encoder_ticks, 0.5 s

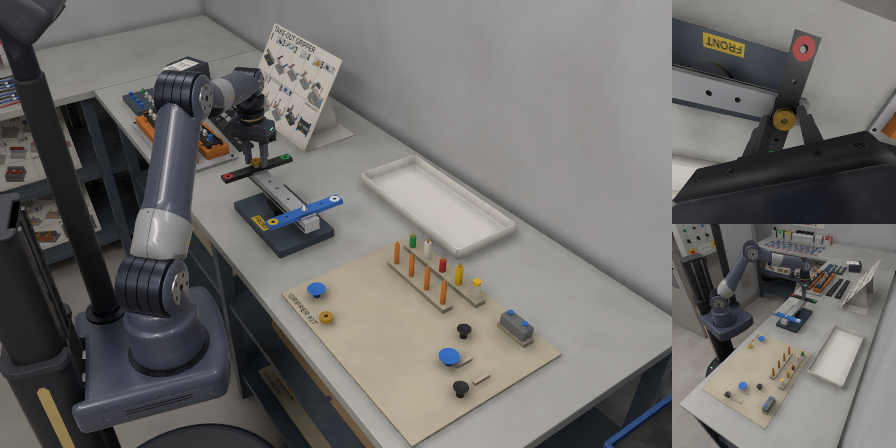R joints -59 47 56 0 76 -168, 356 488 129, 0 1 -100, -73 68 1, 38. Torso joints 486. Camera 144 -961 972, 23 77 -59, 95 -30 -3
1382,2586,2686,2052,2915,132,38,486

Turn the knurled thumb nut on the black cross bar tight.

1382,2587,2684,2052,2918,130,1,486
